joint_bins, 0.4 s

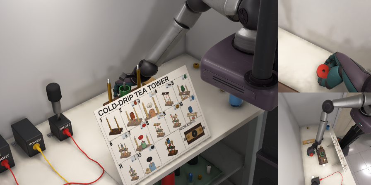R joints 22 105 35 65 7 -19 -37, 635 77 17, 2 27 -96, 100 -9 0, 28, tips 15 17 124, 15 75 125, 7 44 69, -10 40 61, -21 40 55. Torso joints 936. Base. Camera -546 1045 1170, 60 -55 -59, -70 -71 -5

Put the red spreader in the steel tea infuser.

129 125 127 132 129 127 128 34 128 128 128 128 128 128 128 128 125 128 129 125 128 128 126 128 128 128 128
